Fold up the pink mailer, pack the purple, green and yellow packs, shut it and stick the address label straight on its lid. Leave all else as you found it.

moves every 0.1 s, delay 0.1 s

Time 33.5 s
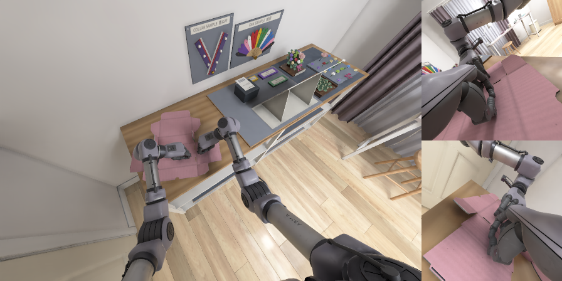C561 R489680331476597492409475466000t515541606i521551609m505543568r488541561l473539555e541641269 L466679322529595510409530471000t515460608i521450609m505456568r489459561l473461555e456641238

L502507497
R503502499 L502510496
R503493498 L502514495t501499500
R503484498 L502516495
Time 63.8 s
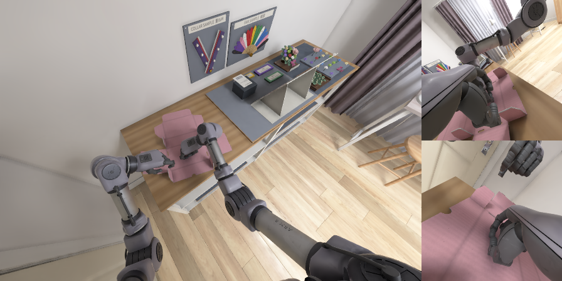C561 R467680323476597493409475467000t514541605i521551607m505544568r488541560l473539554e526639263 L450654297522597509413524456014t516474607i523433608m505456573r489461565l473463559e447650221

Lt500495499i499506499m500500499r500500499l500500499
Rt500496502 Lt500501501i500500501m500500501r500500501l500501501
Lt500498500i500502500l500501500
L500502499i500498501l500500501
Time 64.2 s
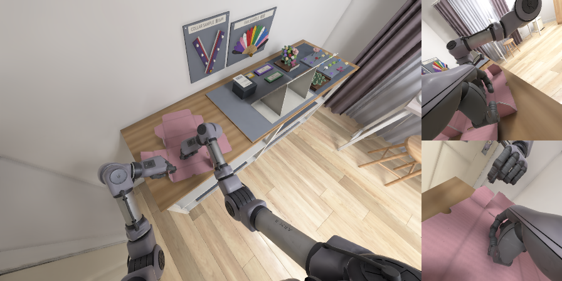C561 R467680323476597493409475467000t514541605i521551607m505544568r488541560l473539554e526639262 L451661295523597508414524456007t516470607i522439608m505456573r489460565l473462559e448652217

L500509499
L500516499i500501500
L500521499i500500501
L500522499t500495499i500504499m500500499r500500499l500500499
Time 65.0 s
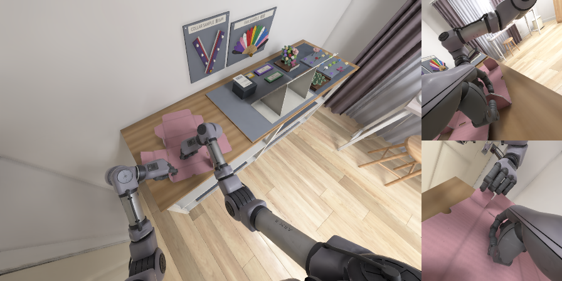C561 R467680323476597493409475467000t515542605i521551607m505544568r488541560l473539554e526639262 L451670295523597508414524456005t516468608i522439609m505457572r489460566l473463559e449653214

Lt502483491i499515491m500500497r500500497l500500497
Lt502483491i499514492m500500497r500500497
Lt503483491i499514492m500500497r500500497l500500498
L501500500t503483491m500500497r500500497l500500498
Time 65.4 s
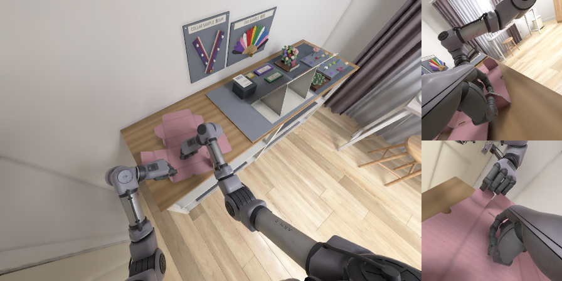C561 R467680323476597493409475467000t515542605i521551607m505544568r488541560l473539554e526639262 L451670295523597508414524456000t516461605i522447605m505456569r489460563l473462556e449653214

L500496505t503482490i499516491m500500497r500500497l500500498
L499492511t503481489i499516490m500500497r500499497l500499498
L497493516t503480488i499517489l500499498
L496495518
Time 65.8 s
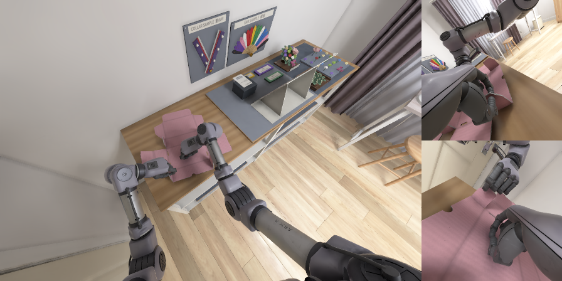C561 R467680323476597493409475467000t514542605i521551607m505544568r488541560l473539554e526639263 L450668297523597507414523455000t517461607i521448607m505456565r489460558l473462553e449652217

L495499519m500499498r500499499l500499498
Rt502500500i500496498m500500501r500500501l500500501 L495502519
Rt503508496i499489492m500500501 L495507518
Rt505515492i499483486m500500498r500500499l500500499 L495510517t502481490i499517487r500499499l500499500
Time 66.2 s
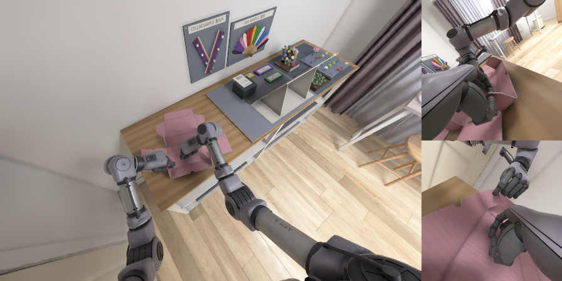C561 R467680324476597493409475467000t513542604i521552608m505544568r488541560l473539554e526639263 L448667305523597507413524456000t517461606i521447608m505455563r488458557l472461551e447649223

Rt504511494i499487490m500500497r500501497l500501498 L495514516
Rt503505498i499495497m500500497 L495516514
Rt503498502i500500501m500500497r500501497l500501498 L495518512t504484494i499519486
Rt502493505i500505504m500500497r500501498l500501498 L496518509500500500500t504488496i499515490
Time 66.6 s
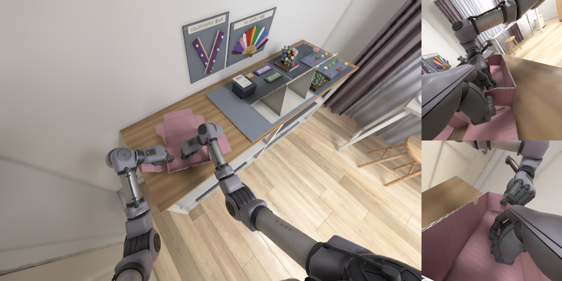C561 R468681324476597493409475467000t512546602i521546604m505544566r488542559l472539553e526639262 L446669312523597508414524456000t515459604i522446608m505455562r488457556l472460551e444645230

Rt502492505i501506504r500501498 L498514503t502496499i500506497
Rm500501500r500499500 L500510498t501501500i500501500
Rt501493503m500500503r500499502l500499502 Li500499500
Rr500499503 Lt500502500
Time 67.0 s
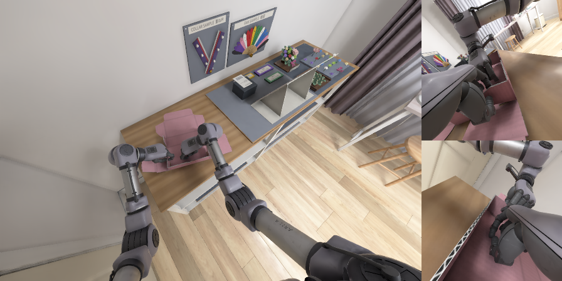C561 R467680324475597493409475467000t512543604i521552608m505544563r488543556l472540551e526639262 L444673316523597508413524456000t514459604i522445609m505455562r488457556l472460551e443644232

Rt502502500i499492495m500500503r500499503l500499503 Li500499499
Rt504510495i499484488l500499501 Lt500503500i500497500
Rt505514492i499481485m500500499r500500499l500500499 Lt500506501i500493500m500500502r500501503l500501502
Rt504510495i499488492m500500497r500501497l500501498 Lt501506503m500502508r500502506l500502505
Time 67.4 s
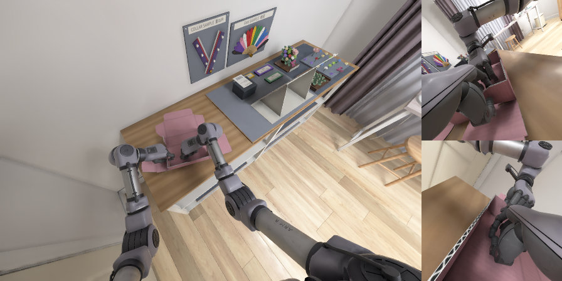C561 R467680324476597493409475466000t512544603i521549606m505544567r488541560l473539554e526639262 L444673316523597508414524456000t514461604i522444608m505455562r488457556l472460551e443644232

Rt504503500i500496498l500501498 Lt501506503i500496501m500501508r500503507l501502506
Rt502495505i500506505m500500497r500501498l500501498 Lt501504503m500501512r500501506l500501505
Rt502492506i501509506m500500497r500501498l500501498 Lm500500508r500500504l500500503
Rt502492505m500501500r500501500l500500499 L499502495m500499508l500500502
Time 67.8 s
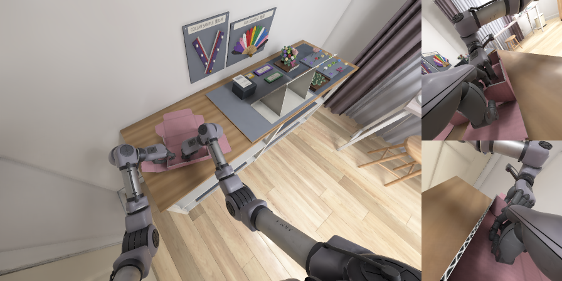C561 R468681324476597493409475467000t512547601i521544604m505544564r488542557l472540552e526639262 L444673316523597508414524456006t515467607i522438609m505456568r489460562l473462556e443644232

Rt502493504m500500503r500499502l500499502 L499488494m500500508r500500502
R499510494m500500504r500499503 L499473494
R499494494t502493503m500499504r500499503l500499503 L499464495m500500504
R500476495t502494503i500502501r500499502 L502464497t500498500i500502500m500500496
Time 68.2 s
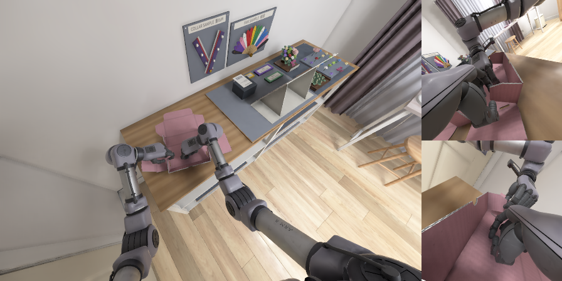C561 R468680324475597493409474467000t511544603i521550608m505544565r488542558l472539552e526639263 L444667315523597508414524456008t515469608i522437610m505456580r489460566l473462559e443644232

R502460500t502506497i499493494m500500502r500499502l500499502 L518479505501503500500i500502499m500500494
R506456505500501501500t503513494i499488491 L535493516502506499500t501493498i500506497r500500498l500500499
R514465510500503499500t502508497i499493496m500500502r500500502l500499502 L544502519502507499500t500499500i500502500r500501500l500500501
R521476513500504498500t502499501i500502500m500500504r500499504l500499503 L543506517502506500500t500497500i500504501r500500501
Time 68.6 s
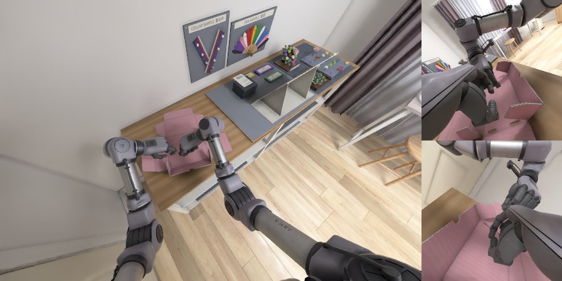C561 R469666323474596491409473467000t513542605i521550607m505544568r488541560l473538555e525638263 L452657317524597508412525460004t516467608i522440609m505456575r489460566l473462559e448641237

R520481515500505499500t501490503i501512503m500500506r500499505l500499504 L537519512501506500500i500502502m500500499r500500501l500500501
R517481516500506499500t503496503i501509503m500500505 L534535507500506500500t500497501i500502502
R514480517500506498500t502495503i501514504r500500502l500500502 L527550501500505501500t500497501i500502502
R513478517500506497500t502500501 L520557498t500496500
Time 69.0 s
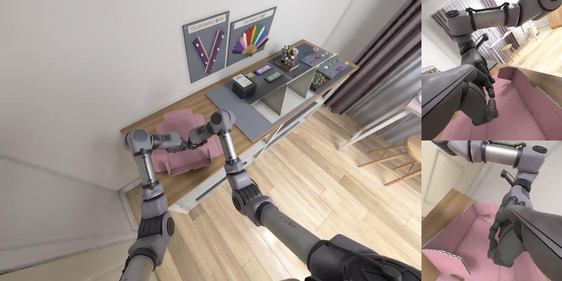C561 R481661329476597494407475473000t513536607i521546606m505544573r489540565l473537559e534640267 L465661324528595509410530468000t516464608i521452607m505456574r489460566l473462560e456638242

R523489516500506495500t501497500i501509501 L507533500t500495499
R524492515500505497500i500501500 L501511500t500495499
R527500514500503497500t500495500i500502499 Lt501494497i500506496m500500499r500500499l500500499
R530509512500501496500t500497501i500500499 Lt501498499i500503498m500500497r500500497l500500497
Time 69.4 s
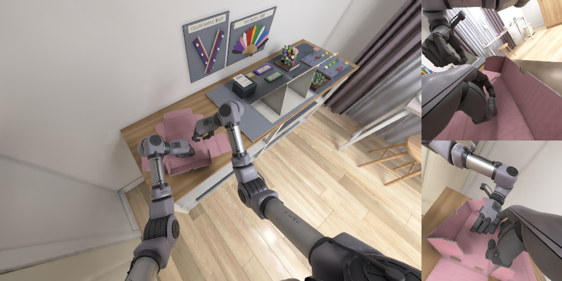C561 R487654335478598496405478480003t515535608i522562610m505544574r489540566l473537559e539638273 L470676324527596508409528470000t515461609i521450610m505456574r489460566l473462560e460639240

R532513510501500496500t500495501i500503500
R531513510501500496500t500499500i500501500 Lm500500497r500500497l500500497
R531514510501500496500t500496500i500504500 Lm500500497r500500497
R530514511501500497500t500499500i500501500 Lm500500497r500499498l500499498
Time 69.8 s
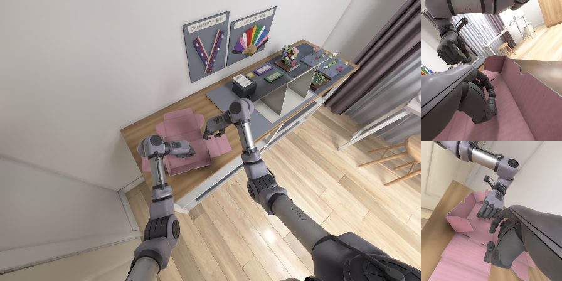C561 R500657341483599497403483481008t515530609i522563610m505544574r489540566l473537559e548638276 L470676324526596509409528470000t516460609i521450610m505456571r489460564l473462557e461639240

R531517511500500497500t500496500i500504500 Lr500499498
R531522510500500497500t500499500i500501500
R525530508t500495500i500504500 Lt500498498
R518535505501500499500t501493500i501506500
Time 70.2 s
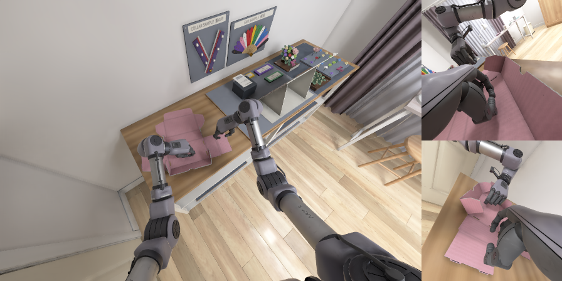C561 R514664346488599497403488481012t515527608i523566610m505544574r489540566l473538559e557637278 L470676324526596509409528470000t516460609i521450610m505456568r489459561l473461555e461639240

R510524503i501506500
hold
R499500501
hold
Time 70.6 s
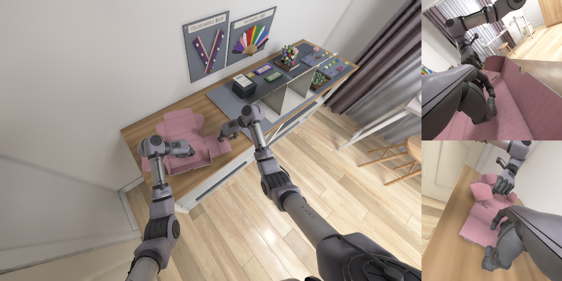C561 R521675348489599498402489481022t516520608i523572610m505544574r489540566l473537559e560638278 L470676324526596509409528470000t515460608i521450609m505456568r488459560l473461555e461639240

hold
hold
L500500501i500501499
hold
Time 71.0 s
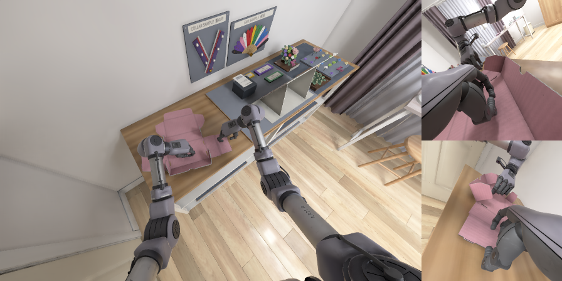C561 R520675348490599498402489481023t516520608i523573610m505544574r489540566l473537559e560638278 L470676324526596509409528470000t515460608i521450609m505456568r488459560l473461555e461639240

L499500501
hold
Li500502499
hold
R500503499500501500500 L500503501500501501500
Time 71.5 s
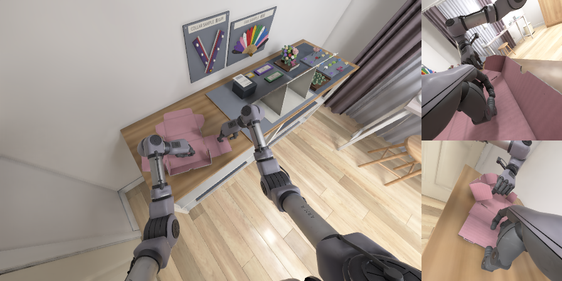C561 R520675348490599498402489481023t516520608i523573610m505544574r489540566l473537559e560638278 L470676324526596509409528470000t515460608i521450609m505456568r488459560l473461555e460639241

R500509499500503500500 L500508503499503503500
R500513498500503500500 L500512503499503503500
R500513499 L500512502
R500509499 L500513499t501499500
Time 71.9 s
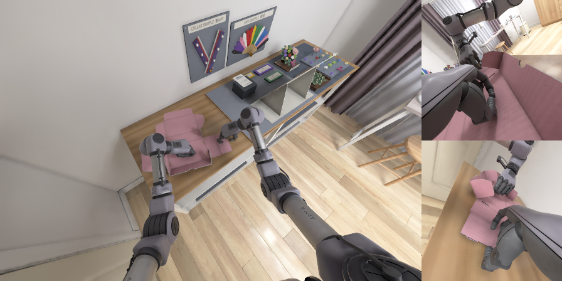C561 R520679347490599499402489484023t516520608i523573610m505544574r489540566l473537559e560639276 L470680325523597507407524473000t515460608i521450609m505456568r488459560l473461555e460637243

R500504500 L501515498t500499500
R496502498t499500500 L502517497t499500500i500502499
R488501495 Lt499501500
R486501494 Li500502499
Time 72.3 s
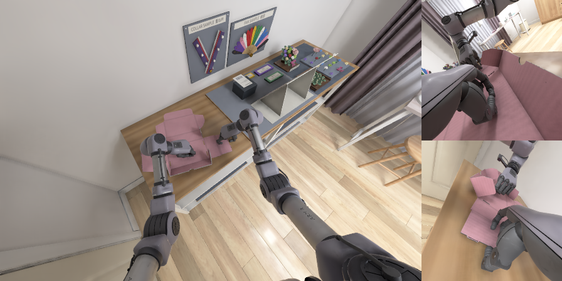C561 R519681347490599499402490484023t516520608i523573610m505544574r489540566l473537559e560639276 L469680326521597508407522472000t517459607i521449609m505456568r488459560l473461555e461637243

Rt500500501
R493500496t500502500
R492496496499500502500t500504500
R490489495499500503500t500505499
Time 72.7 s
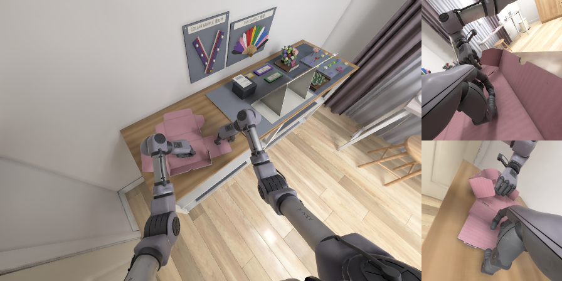C561 R517680346490600499402490484028t515515610i523573610m505544574r489540566l473538559e557640275 L469680326520598508407522472000t517460606i521449609m505456568r488459560l473461555e461637242

R487479495499500504500t501508498 L502516495t498501501i500501499
R483474494499500504500t502510497
R479473493499500504500t502513496
R476476491499499505500t502514495
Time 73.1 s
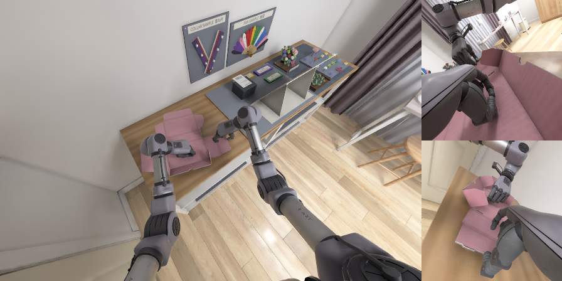C561 R514671345487599499402487484031t514512611i523573610m505544574r489540566l473537559e557640275 L469680326520598508406522472000t517460606i521449609m505456568r488459560l473461555e461637242

R475479491498499506500t502515495
R477482491498500505500t501512497
R480482492499500504500t500500501
R478484492499500504500t499494503
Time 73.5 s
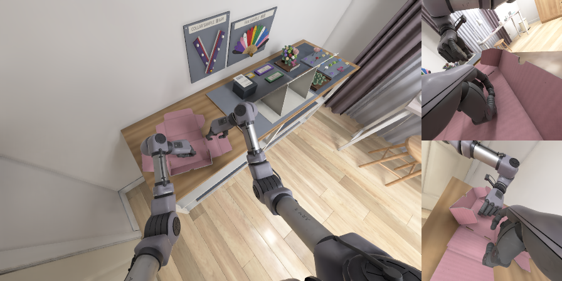C561 R504661342481598497403480484016t516527605i523573610m505544574r489540566l473537559e553639275 L470680326520598508406522472000t516458606i521448609m505456568r488459560l473461555e461637242

R476487491499500504500
R480486493500500503500
R491483496
R500478499t500499500
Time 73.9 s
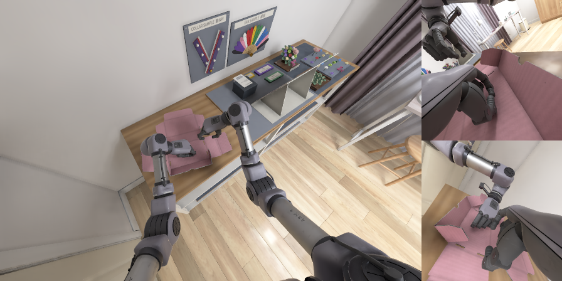C561 R494655339476597496404476484022t515521608i523573610m505544574r489540566l473538559e546639274 L469680325520598508406522472000t516458606i521448609m505456568r488459560l473461555e461637243

R505477500
R498480502
R485486505
R478495515504500500500t500501500i500499500
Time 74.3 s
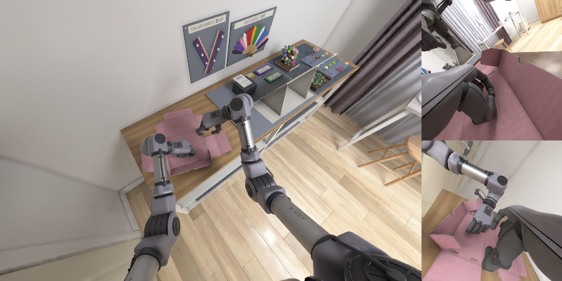C561 R493646340476597497404476484023t515520608i523573610m505544574r489540566l473537559e545637276 L469680325520598508406522472000t516459606i521448609m505456568r488459560l473461555e461637242

R482506530511501499500t501505499i500496499m500500499r500500499l500500499
R486513539516502499500t500502500i500499500m500499500r500500501l500500501
R487516542519502499500t500504500i500497500m500499500l500500501
R490524535517502499500t500504499i500495498m500500499r500500499l500500499
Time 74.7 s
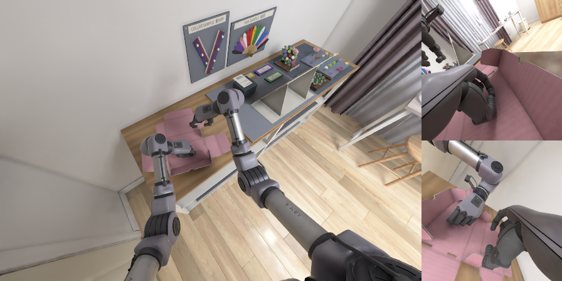C561 R485648354477596513404479482019t516523608i523570609m505543574r489540566l473537560e537630281 L469680325520598508406522472000t516459606i521448609m505456568r488459560l473461555e461637242

R494535523511502499500t500499500i500499500m500501500r500500499l500500499
R498534510506501500500t500501501i500497501r500500499
R501518503t500502501m500500501r500500501l500500501
Rt500507498i499493497m500500499r500500499l500500499
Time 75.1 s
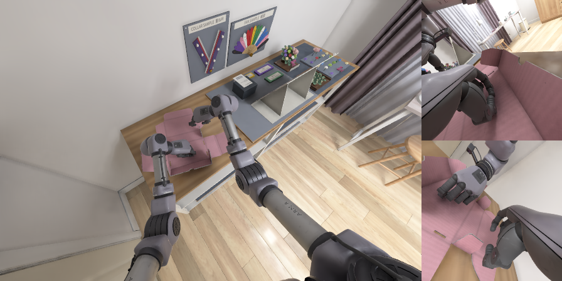C561 R482660364477594526404482481016t516524608i523567610m505544574r489540565l473537559e535628282 L469680325520598508406522472000t516459606i521448609m505456568r488459560l473461555e461637242

Rt500500499i500499500m500499500r500500501l500500501
R501501499t500499500i500499500
R505497494497500498500i500501501m500500501r500500501l500500501
R514490486491500497500i500502500
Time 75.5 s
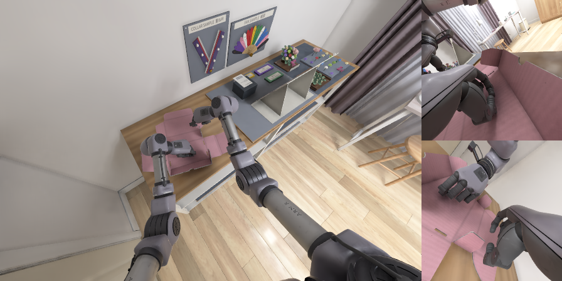C561 R482660364478594527403482481012t516527608i522564609m505543574r489540566l473537560e535629282 L469680325521598508406522472000t516459606i521448609m505456568r488459560l473461555e461637242

R521485480487499496500t500497500i501505500
R524483477485499496500t500495500i501506500
R528485478486499496500t500498500i500503500
R535491479487499496500t500496500i501504500
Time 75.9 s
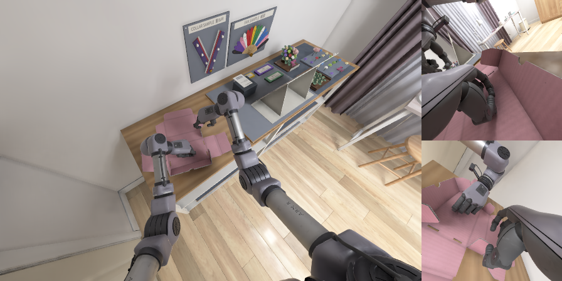C561 R489655356482598512403484483017t516524608i523568609m505543575r489540566l473537560e539630282 L469680325521598508406522472000t516459606i521448609m505456568r488459560l473461555e461637242

R543499482490499497500 Lt499503501
R547509488
R547518492498500500500
R543527494 L502516496499501497500i500501500
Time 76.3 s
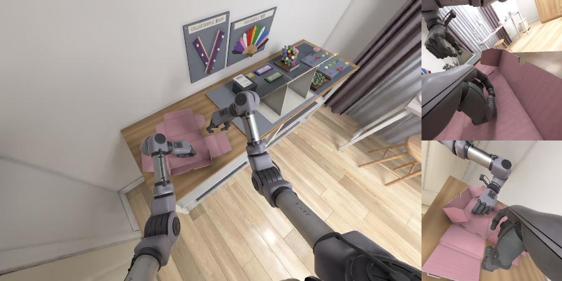C561 R509655349486599499402486484022t516520608i523572609m505543575r489540566l473537560e551634281 L470680325521598508407522472000t516459605i521448609m505456568r488459560l473461555e461637242

R531536496
R519545498499500501500
R509543499
R503530500
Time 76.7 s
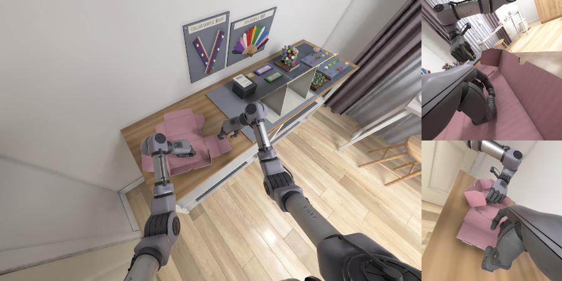C561 R521671347485599497403484484023t516520608i523572609m505543575r489540566l473537560e563638278 L470680326520598507406522472000t517459605i521448609m505456568r488459560l473461555e461637243

R500519499
R499514498500500499500
R495511497500500498500 Lt498502502
R490504496501500497500
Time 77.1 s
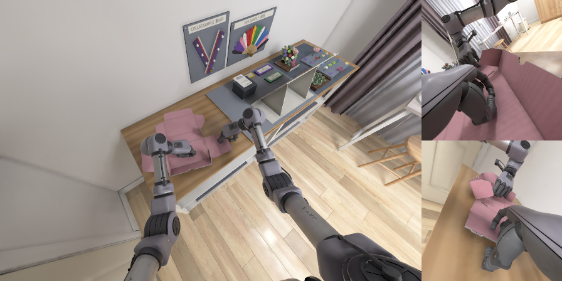C561 R520679347485599497402485484023t516520608i523572609m505543575r489540566l473537560e562639277 L470680326520598507406522472000t517459605i521448609m505456568r488459560l473461555e461637243

R487501495501500497500i500501501
R486500494501500497500 Li500502499
R490500496
hold
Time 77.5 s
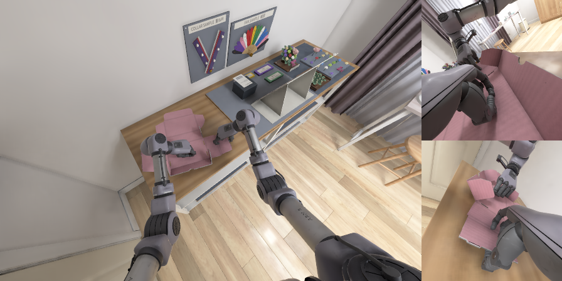C561 R514680346489599499402489484023t516520608i523573610m505543575r489540566l473537560e557640275 L469680325520598507406522472000t516458605i521448609m505456568r488459560l473461555e461637243

R500497499
R500492498
R499489498499500501500
R499489498
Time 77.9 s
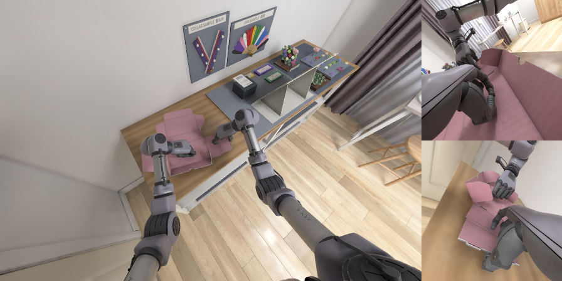C561 R513678345489599499402489484023t516520608i523573610m505543575r489540566l473537560e556640275 L469680325520598507406522472000t516458605i521448609m505456568r488459560l473461555e461637243

R497484498500500502500 Lt499502502
R492478497500500504500
R488475495499500504500
R484475494499500504500
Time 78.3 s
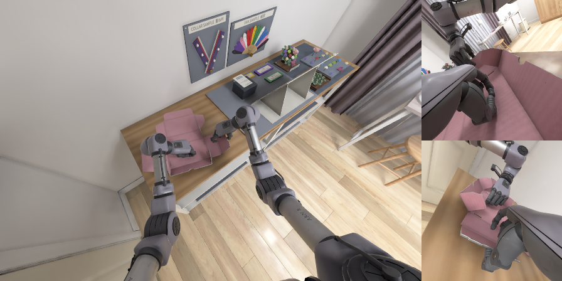C561 R511670344485599498402485484024t516520608i523573610m505543575r489540566l473537560e556640275 L469680325520598507406522472000t516458605i521448609m505456568r488459560l473461555e461637243

R482478493499500504500
R480481493499500505500
R477484492499500505500
R474488491499500503500
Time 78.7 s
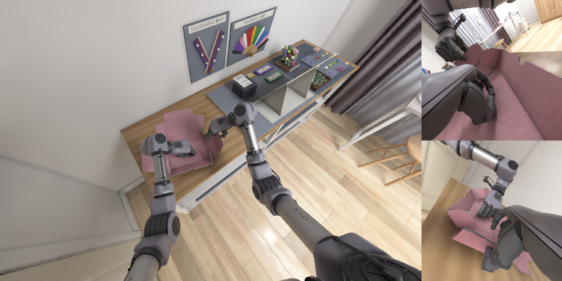C561 R502660342478598497404478484024t516519608i523573610m505543575r489540566l473537560e552639275 L469680325520598507406522472000t517459605i521448609m505456568r488459560l473461555e461637243

R479487492499500502500
R488482495t500501501
R499478498
R503476500
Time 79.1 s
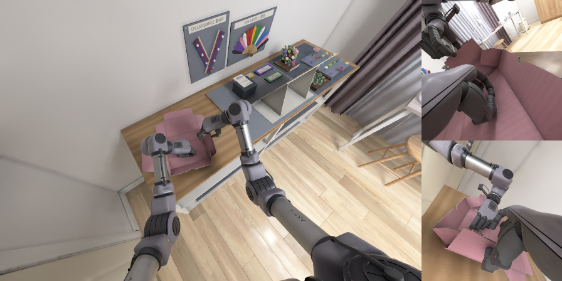C561 R494654339476597496404476484024t515519608i523573610m505543575r489540566l473537560e546639274 L469680325520598507406522472000t517458605i521448609m505456568r488459560l473461555e461637243

R498479502
R486486505
R480495515504500500500t500501499i500499499
R481506530511501499500t500505498i499495498m500500499r500500499l500500499
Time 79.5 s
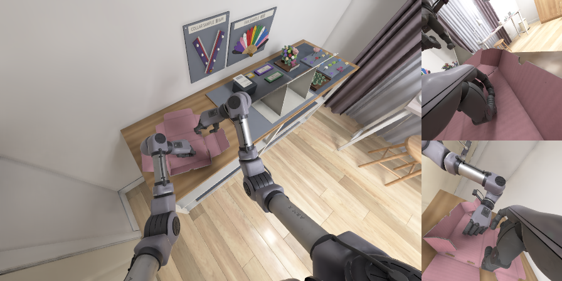C561 R490645342476597497404476484023t516520609i523573610m505543575r489540566l473537560e543635277 L469680325520598507406522472000t517458605i521448609m505456568r488459560l473461555e461637243

R486514539517502499500t500501499i500498500r500499500
R487517542519502499500t500503500i500496501r500500501
R490524536516502499500t500502501i500496501r500500501
R494534523511501499500m500500501l500500501
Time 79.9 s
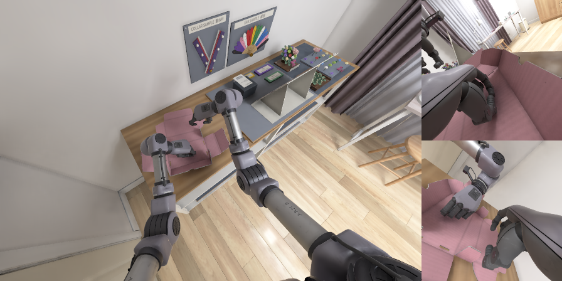C561 R483650359477595519404480481018t516523608i523569610m505544574r489540566l473537559e536629282 L469680326520598507406522472000t517458605i521448609m505456568r488459560l473461555e461637243

R498534511507501499500t500502500
R501519503
Rt500504498i499495498m500500498r500500498l500500499
Rt500499500i500499500m500500499r500500499l500500499
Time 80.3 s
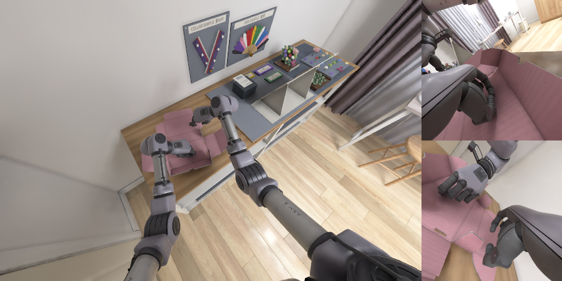C561 R482660364478594527403483481014t516526608i523566610m505543575r489540567l473537560e535628282 L469680326520598507406522472000t517458605i521448609m505456568r488459560l473461555e461637243

Rt500499500i500499500
Rt500500501i500502501m500500501r500500501l500500501
hold
R502501498
hold
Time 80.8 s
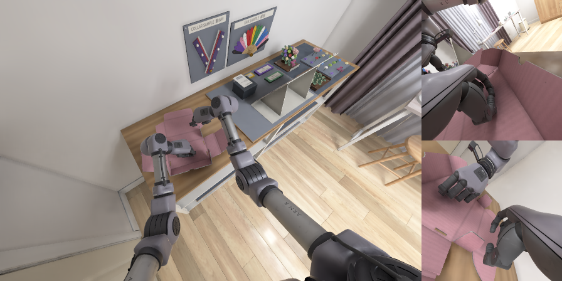C561 R482660364478594527403483481012t516527609i523565609m505543574r489540566l473537560e535628282 L469680325520598507406522472000t517458605i521448609m505456568r488459560l473461555e461637243

R502501498
hold
hold
R501509499t500502500i500498500
R501517499t500504499i500497499r500500499l500500499
